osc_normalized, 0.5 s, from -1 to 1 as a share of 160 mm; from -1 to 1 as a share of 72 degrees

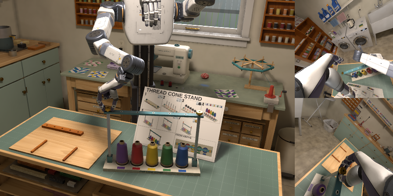R 658 -268 291, 0 0 -100, -36 -93 0, 18, tips 15 30 124, 24 63 125, 6 64 125, -10 41 57, -22 41 52. L 558 -96 635, 0 0 -100, -100 0 0, 96, tips 15 12 123, 21 -106 124, 4 -106 125, -13 -107 122, -28 -104 102. Base. Camera 1805 -304 840, -90 16 -40, 17 99 2

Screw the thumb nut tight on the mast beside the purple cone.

[-0.003, -0.001, -0.001, 0.001, -0.001, -0.032, 0.39, -0.015, -0.116, 0.025, 0.009, 0.079, 0.014, 0.001, 0.086, 0.022, 0.000, 0.000, 0.000, 0.000, 0.000, 0.000, 0.000, 0.000, 0.000, 0.000, 0.000, 0.000, -1.00, 0.000, 0.000, 0.000, 0.000, 0.000, 0.000, 0.000, 0.000, 0.000, 0.000, 0.000, 0.000, 0.000, 0.000, 0.000, 0.000, 0.000, 0.000]
